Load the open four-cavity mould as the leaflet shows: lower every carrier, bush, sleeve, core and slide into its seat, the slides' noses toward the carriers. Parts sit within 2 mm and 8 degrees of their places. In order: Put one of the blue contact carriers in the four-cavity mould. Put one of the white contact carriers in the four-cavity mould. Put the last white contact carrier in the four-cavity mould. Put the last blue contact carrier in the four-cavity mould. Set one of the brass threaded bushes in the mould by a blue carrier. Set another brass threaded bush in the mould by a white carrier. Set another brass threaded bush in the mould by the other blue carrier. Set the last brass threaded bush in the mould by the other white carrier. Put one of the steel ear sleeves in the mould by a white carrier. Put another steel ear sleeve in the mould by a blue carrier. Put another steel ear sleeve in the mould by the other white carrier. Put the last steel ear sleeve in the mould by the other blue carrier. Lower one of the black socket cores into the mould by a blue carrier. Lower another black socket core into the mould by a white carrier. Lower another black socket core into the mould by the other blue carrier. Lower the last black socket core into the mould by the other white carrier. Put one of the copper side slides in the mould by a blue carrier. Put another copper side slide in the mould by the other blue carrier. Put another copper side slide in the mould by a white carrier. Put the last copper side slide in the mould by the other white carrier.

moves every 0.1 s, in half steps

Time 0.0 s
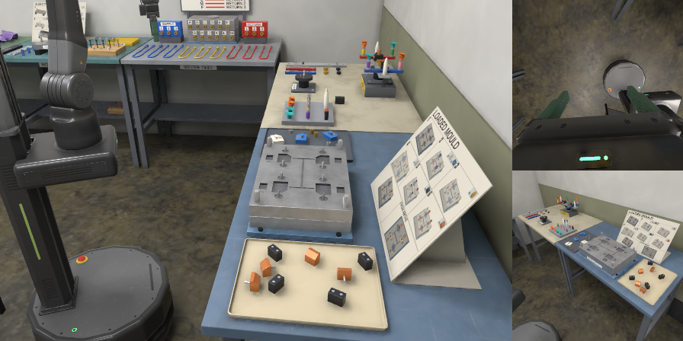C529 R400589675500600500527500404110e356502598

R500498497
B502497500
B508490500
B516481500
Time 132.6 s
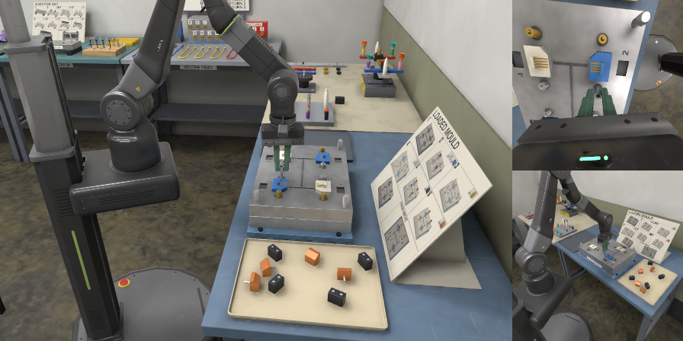C529 R514645506500600500400500496015e461515530

R499500501
hold
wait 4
R496500504
hold
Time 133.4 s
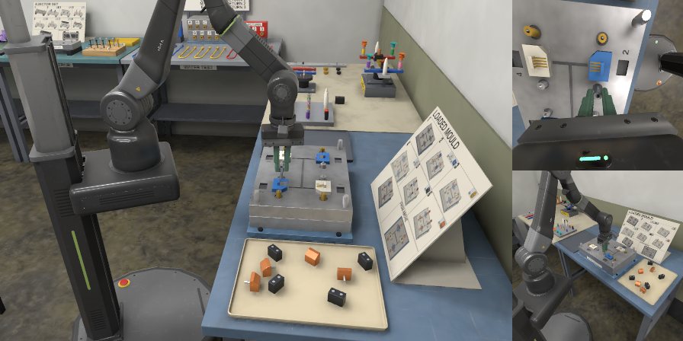C529 R514645507500600500400500496015e461515530

R497498503
hold
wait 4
R500500500
R500502500
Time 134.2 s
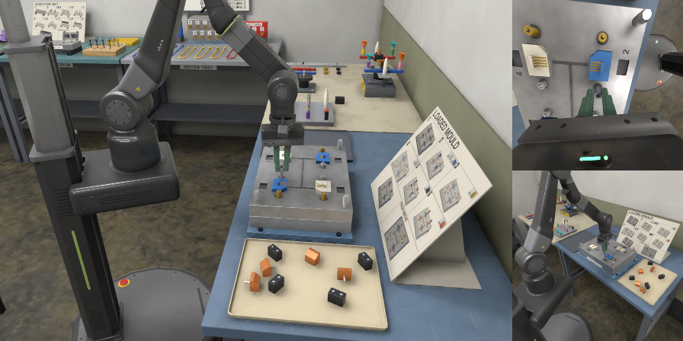C529 R515645507500600500400500496015e461515530

R499504499
R497506500
R497508500
R499512501
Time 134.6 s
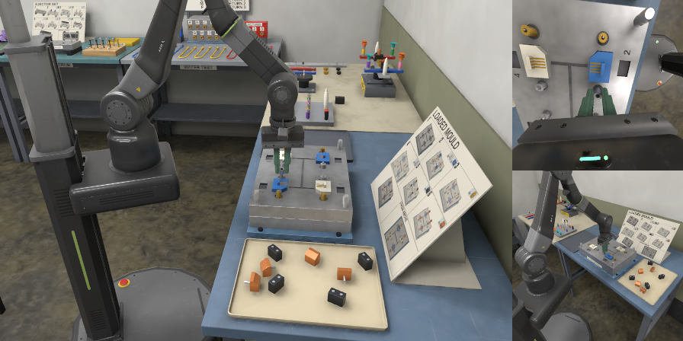C529 R515647507500600500400500496015e462516530

R499516501
R499518501
R497516500
R497512500
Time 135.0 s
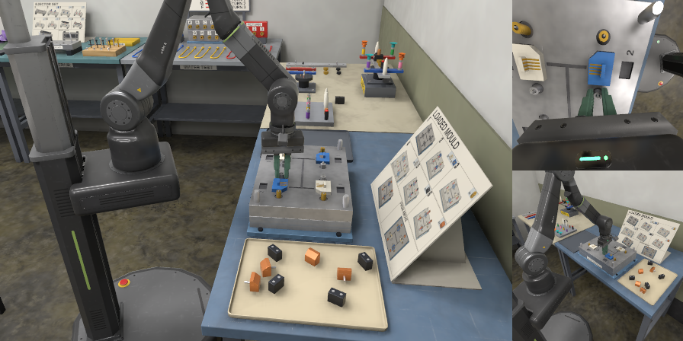C529 R515651507500600500400500496015e465517530

hold
hold
R499500501500500500514
hold
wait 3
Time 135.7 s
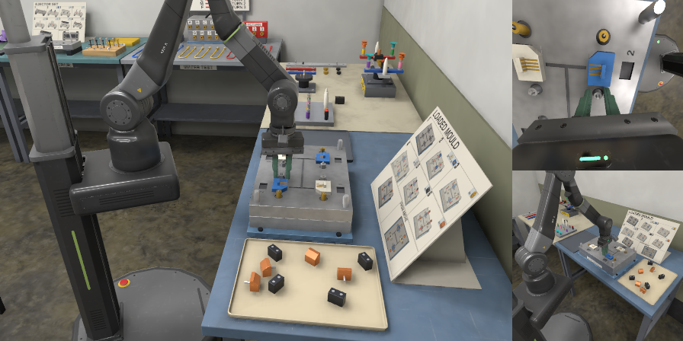C529 R515652507500600500400500496029e466518530

hold
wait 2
R497486500
R496472496500498500500
R495462477500492500500
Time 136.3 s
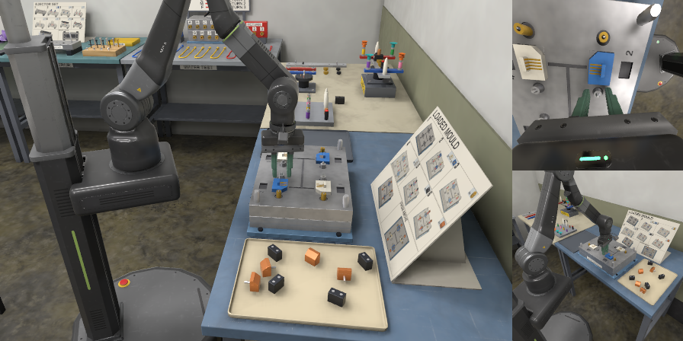C529 R514649506500600500400500495029e464517530

R495462455500488500518
R492476426500482500500
R491492405500474500500
R491502394500472500500
